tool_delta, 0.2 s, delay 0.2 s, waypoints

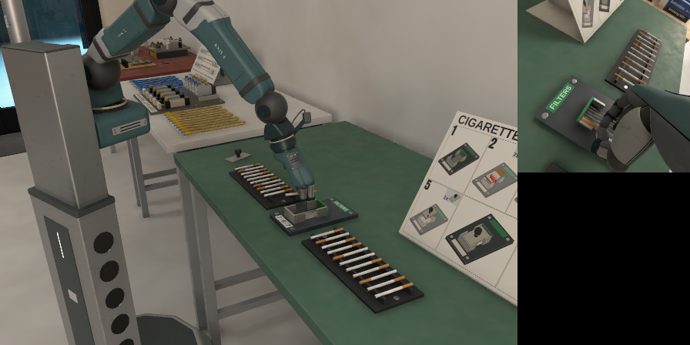R 79 534 1122, 7 89 45, 36 40 -85, 0, tips 18 37 106, 19 53 108, 6 44 69. Base. Camera 590, -2 38 92, 100 6 0

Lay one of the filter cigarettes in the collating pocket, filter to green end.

R501526500500499500500t500503499i500498499m500500501 B501500500
